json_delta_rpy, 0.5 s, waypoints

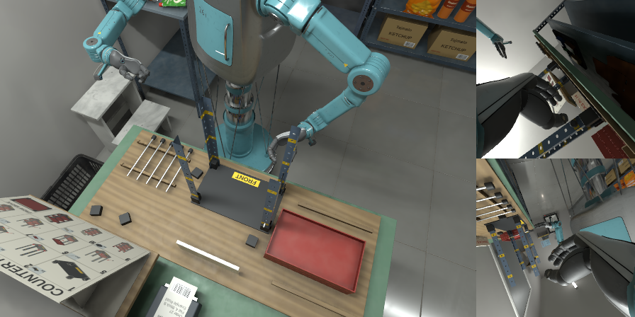R 425 -50 1095, 29 92 27, -84 38 -38, 16, tips 16 31 124, 24 62 125, 7 62 125. L 218 445 910, 85 53 -6, -53 85 -1, 28, tips 15 -25 124, 24 -68 125, 6 -69 125. Base. Camera 668 713 1785, -34 -37 -86, -73 69 -1

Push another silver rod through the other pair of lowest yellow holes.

{"right": {"position": {"x": 0.1, "y": -0.1, "z": 0.0}, "thumb": {"thumb_x": 0.1, "thumb_y": 0.1, "thumb_z": 0.0}, "index": {"index_x": 0.0, "index_y": -0.8, "index_z": 0.0}, "middle": {"middle_x": 0.2, "middle_y": 0.2, "middle_z": -0.1}}, "left": {"position": {"x": 85.1, "y": -179.8, "z": -16.3}, "rotation": {"roll": -7.2, "pitch": 8.7, "yaw": 2.1}, "thumb": {"thumb_x": 0.0, "thumb_y": 0.3, "thumb_z": 0.0}, "index": {"index_x": 0.0, "index_y": -0.8, "index_z": 0.2}, "middle": {"middle_x": 0.4, "middle_y": -0.2, "middle_z": 0.0}}}
